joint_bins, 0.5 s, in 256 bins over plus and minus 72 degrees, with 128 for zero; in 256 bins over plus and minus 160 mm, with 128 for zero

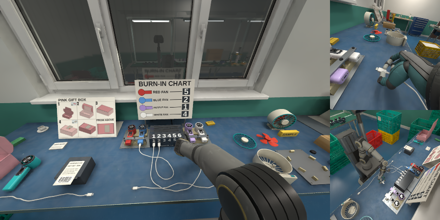R joints -19 1 -6 130 119 -59 -11, 433 -70 78, 55 -16 -82, -27 -96 1, 2, tips 15 28 90, 16 48 92, 6 38 53. Torso joints 363. Base. Camera 29 155 617, 85 -4 -53, -4 -100 0

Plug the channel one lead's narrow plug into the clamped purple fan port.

130 129 127 134 113 145 127 0 129 134 125 129 124 125 128 128 128 128 128 128 128
